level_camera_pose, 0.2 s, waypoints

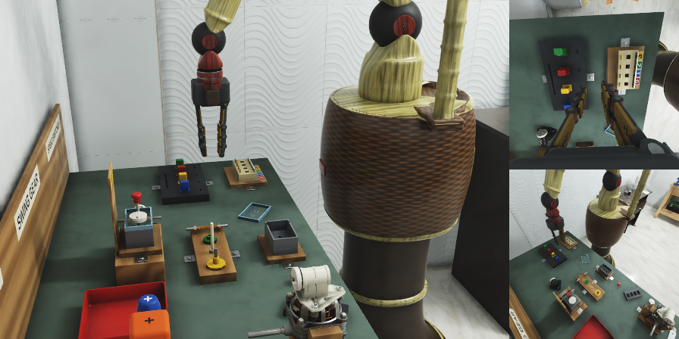R -110 498 1352, 0 100 0, 98 0 20, 30. Camera 605, 0 38 92, 100 0 0
R472625588500600500598500520030

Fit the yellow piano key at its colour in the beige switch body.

R461625582499600500598501520030
